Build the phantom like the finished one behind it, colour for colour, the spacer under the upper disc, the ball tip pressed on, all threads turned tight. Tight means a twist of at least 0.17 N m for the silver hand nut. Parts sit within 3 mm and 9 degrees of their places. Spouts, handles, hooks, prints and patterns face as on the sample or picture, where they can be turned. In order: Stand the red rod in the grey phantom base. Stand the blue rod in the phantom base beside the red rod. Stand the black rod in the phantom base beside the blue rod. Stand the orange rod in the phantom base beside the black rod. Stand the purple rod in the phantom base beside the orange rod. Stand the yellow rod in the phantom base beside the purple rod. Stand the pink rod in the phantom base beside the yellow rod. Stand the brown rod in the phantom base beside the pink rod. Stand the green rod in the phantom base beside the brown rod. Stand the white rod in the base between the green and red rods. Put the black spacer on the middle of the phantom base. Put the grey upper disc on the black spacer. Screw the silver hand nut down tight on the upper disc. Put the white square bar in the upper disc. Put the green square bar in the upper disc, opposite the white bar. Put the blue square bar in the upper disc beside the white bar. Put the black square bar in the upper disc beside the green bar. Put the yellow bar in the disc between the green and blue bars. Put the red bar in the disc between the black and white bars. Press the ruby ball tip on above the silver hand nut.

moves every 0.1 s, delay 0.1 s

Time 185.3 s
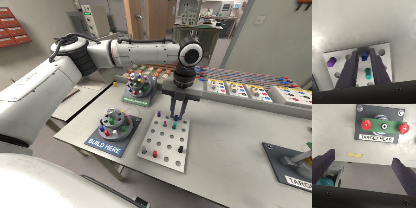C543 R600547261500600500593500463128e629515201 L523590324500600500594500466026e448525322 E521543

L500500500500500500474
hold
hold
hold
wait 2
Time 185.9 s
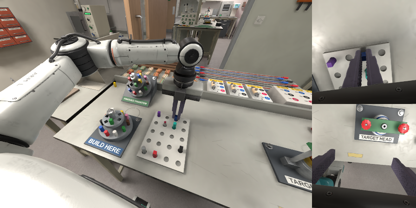C543 R600547261500600500593500463128e629515201 L523590324500600500594500466010e448525322 E521543

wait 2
L499487500e499489498
L496474499500501500500e496484497
L483468498500506500500
L468470497500511500500
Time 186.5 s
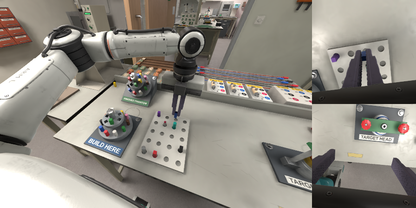C543 R600547261500600500593500463128e629514201 L521582323500600500593500464010e447521322 E521543

L457478496500512500500
L452487496500512501500
L450492495499513501500
L449493495499513501500e453502489
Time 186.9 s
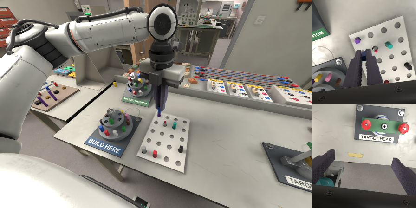C543 R600547261500600500593500463128e629514201 L502573322501600501585499448010e430519320 E521543

L449494495500513501500
L449494495500513501500
L449495495499513501500
L452497496499512501500
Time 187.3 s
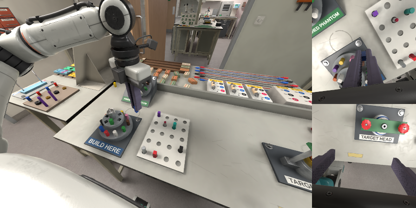C543 R600548261500600500593500463128e629515201 L480571320501600501573500431010e409521314 E521543

L464503497500508501500
L478507498
L490506499
L497502500
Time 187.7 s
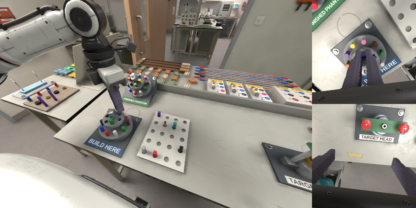C543 R601548261500600500593500463128e629515201 L466572318501600500566500425010e395526306 E521543

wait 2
L500500500
L500502500
L500505500
L500506500
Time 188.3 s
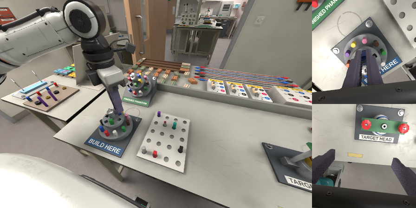C543 R600548261500600500593500463128e629515201 L465573318500600500566500425010e394526305 E521543

L500505500
L500505500
L500505500
L500503500
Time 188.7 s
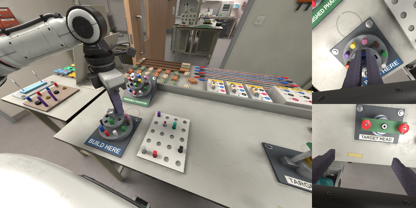C543 R600548261500600500593500463128e629515201 L465575318500600500566500425010e394527305 E521543

L500501500500500500510
L500501500500500500508
hold
hold
hold
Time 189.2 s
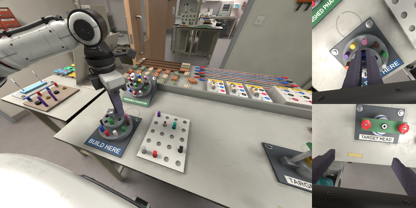C543 R600548261500600500593500463128e629515201 L465576318500600500566500425016e394527305 E521543

hold
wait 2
L501488500
L503477499500499500500e506487502
L514478493500495500500
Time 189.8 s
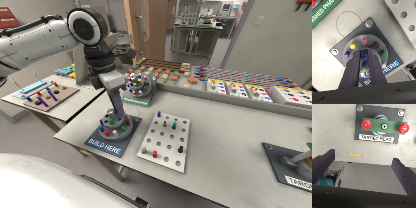C543 R601548261500600500593500463128e629515201 L466574318500600500566500425018e394527305 E521543

L526486487500491500509
L535498482500489500500
L540508478499488500500
L542512476499489500500
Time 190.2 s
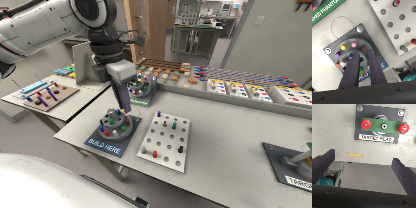C543 R600548261500600500593500463128e629515201 L476568313500600501574500433018e403520311 E521543

L542512477500489500500
L541512477500489499500e541489511
L541512476500489499500
L541511476500489499500
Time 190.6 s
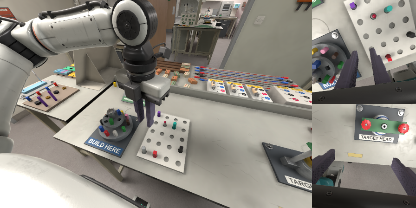C543 R600547261500600500593500463128e629514201 L494573303499600500585501447027e422516318 E521543

L542512477499488499500
L541513478499488499500
L538513479500490499500
L528512484500494499500
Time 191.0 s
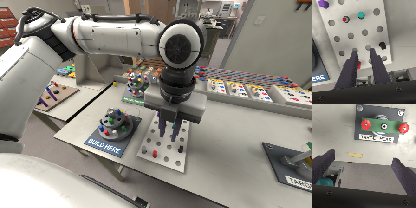C543 R600547261500600500593500463128e629514201 L513578292499600500593501463027e443513320 E521543

L518511490
L508506495
L502502498
hold
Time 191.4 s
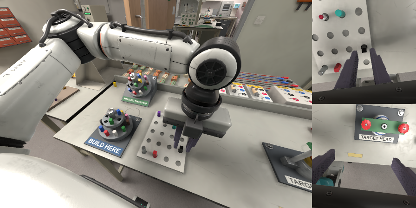C543 R600547261500600500593500463128e629514201 L522583287500600500595500468027e454514319 E521543

hold
L500507501
L500515501500501500500
L500516501e501504501
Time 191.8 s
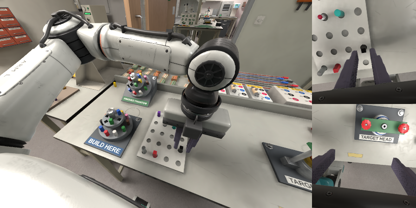C543 R600547261500600500593500463128e629514201 L522584287500600500595500468027e454515319 E521543

L500512500
L500506500
L500502500
hold
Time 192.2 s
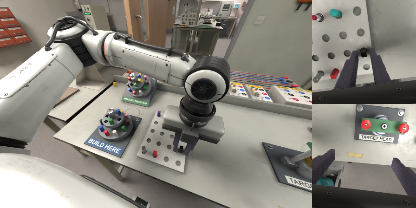C543 R601547261500600500593500463128e629514201 L522589287500600500594500467027e454517320 E521543

L500500500500500500473
hold
hold
hold
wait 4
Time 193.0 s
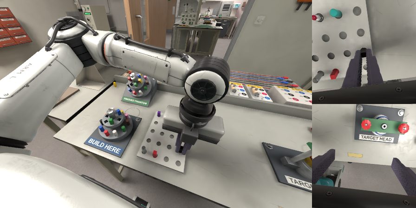C543 R600547261500600500593500463128e629514201 L522590287500600500594500467010e454517320 E521543

hold
hold
L499488500
L496476501500501500500
L483471504500504500500
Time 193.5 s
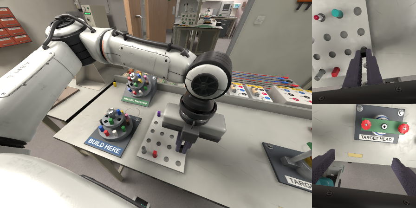C543 R600547261500600500593500463128e629514201 L521586287500600500594500467010e454516320 E521543

L468472506500508500500
L458478507500510500500
L454485508500510501500
L452489508500509501500
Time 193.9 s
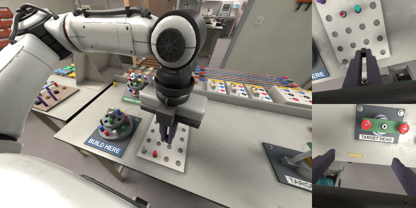C543 R601547261500600500593500463128e629514201 L507575290501600500590499456010e440513319 E521543

L451490509500509501500
L451490509500509501500e449504486
L452490508500509501500
L452490509500510501500
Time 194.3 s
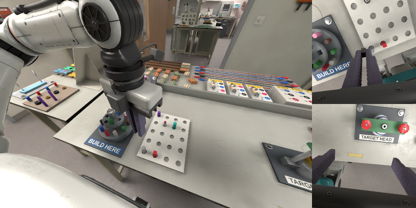C543 R600548261500600500593500463128e629515201 L485570294502600500583499444010e416515315 E521543

L452490510500510502500
L453490513500509502500
L455491518500509501500
L462499524500510501500
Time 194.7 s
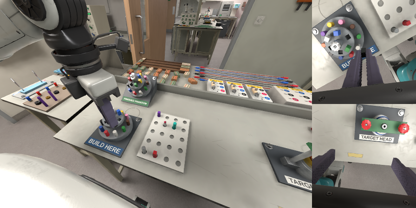C543 R600548261500600500593500463128e629515201 L465566299501600500574499432010e395521305 E521543

L470509526500509501500
L483517518500505501500
L493519508
L498512503
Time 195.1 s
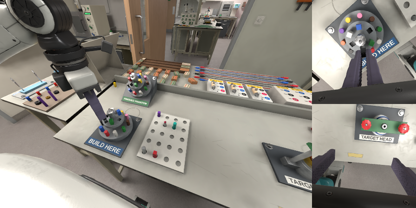C543 R601548261500600500593500463128e629515201 L454570308501600499566499425010e384529296 E521543

L500504501
hold
hold
L500502500
L500504500
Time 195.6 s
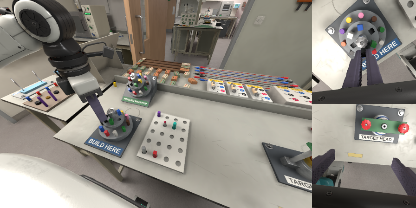C543 R601548261500600500593500463128e629515201 L454572308501600500566500425010e383530295 E521543

L500505500500501501500
L500505500
L500505500500500500500
L500505500
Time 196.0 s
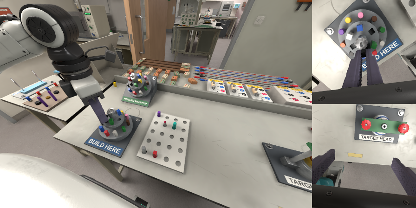C543 R600548261500600500593500463128e629515201 L454575308500600500566500425010e384530296 E521543

L500504500
hold
L500501500500500500510
L500501500500500500508
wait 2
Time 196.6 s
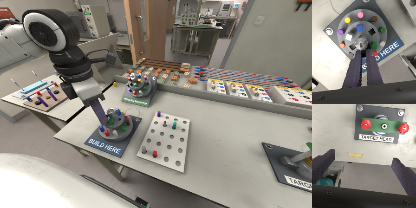C543 R600548261500600500593500463128e629515201 L454576308500600500566500425010e383531295 E521543

hold
hold
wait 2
L500487500
L499474501500499500500
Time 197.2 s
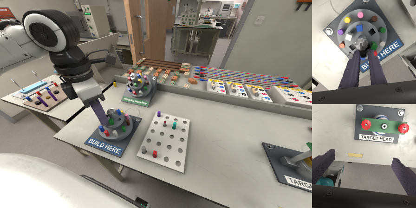C543 R601548261500600500593500463128e629515201 L454576308500600500566500425018e383531295 E521543

L493468507500495500500
L487471515500492500509
L486487530500490500500e498498498
L488504543500489500500e501501501
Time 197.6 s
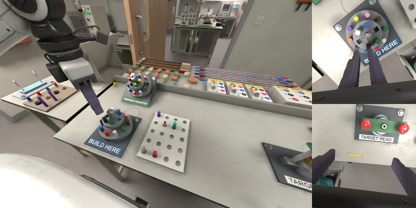C543 R600548261500600500593500463128e629515201 L451563311500600500571500429018e384528296 E521543

L489512549500489501500e505503506
L491513550500490501500e506503508
L492513550501490500500e509502510
L492513551501490500500e510502511
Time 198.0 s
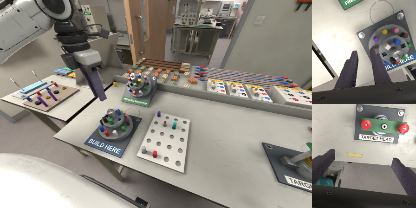C543 R600548261500600500593500463128e629515201 L446567332500600499582499442027e386529298 E521543

L492513551501489500500e513501513
L492513551502489501500e516501515
L492513551502490501500e519500516
L492512551501490500500e522498517
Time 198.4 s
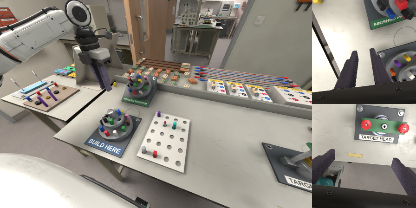C543 R601548261500600500593500463128e629515201 L442572354500600499590499456027e392529304 E521543

L492512551501489500500
L492513550502490501500
L493513548502490501500
L493513546501490501500
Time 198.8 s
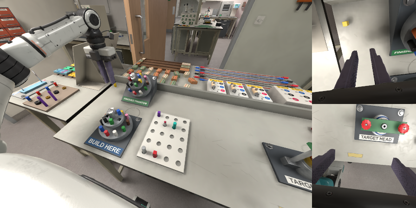C543 R600547261500600500593500463128e629514201 L438577376501600499596499471027e404528312 E521543

L494513538501494501500
L496513526
L498508515
hold
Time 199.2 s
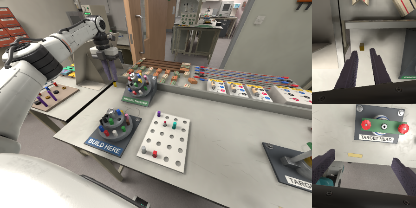C543 R600547261500600500593500463128e629514201 L436582392501600498598499481027e421528320 E521543

L500501502
hold
hold
hold
